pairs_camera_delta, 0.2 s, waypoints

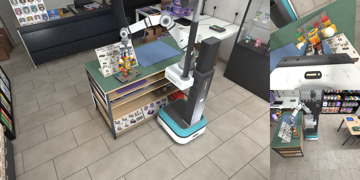R -90 -341 1723, 3 76 65, -97 18 -16, 50. Base. Camera 1120, -4 -76 -65

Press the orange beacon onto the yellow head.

position x=-6 y=-48 z=-19 rotation rx=+0.2 ry=+0.1 rz=+0.2 | base forward=+0 left=+0 turn_left=+0.0
